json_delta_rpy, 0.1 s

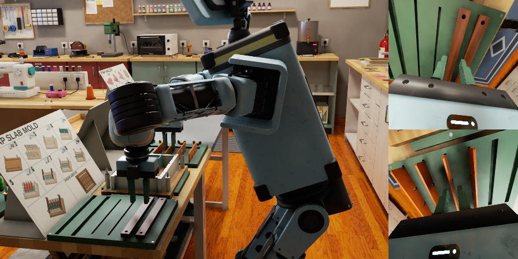R 400 -278 35, 0 0 -100, 100 0 0, 20. L 353 250 51, 0 0 -100, -100 -1 0, 30. Base. Camera -27 1306 555, 19 -95 -26, -98 -19 -2

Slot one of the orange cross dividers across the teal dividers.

{"right": {"position": {"x": -0.4, "y": -0.2, "z": -2.5}, "grip": 0.00}}
